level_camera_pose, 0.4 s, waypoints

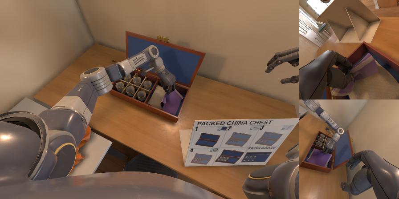R 416 280 265, -19 97 18, -69 -26 67, 42, tips 15 18 125, 24 75 125, 6 75 125, -10 40 66, -21 39 60. L 104 578 411, 11 99 -8, -79 13 60, 0, tips 17 -43 122, 24 -59 126, 4 -56 125, -10 -43 56, -22 -42 51. Base. Head 9 59. Camera 1478, 0 86 52, 100 0 0
R604570316481597518431474567042t500500500i500500500m500500500r500500500l500500500 L526644353511599492421513560000t500500500i500500500m500500500r500500500l500500500 B500500500 E500500

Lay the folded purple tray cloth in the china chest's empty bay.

L522647356512599493415514551000t502477489i497517493m501513493l501501501
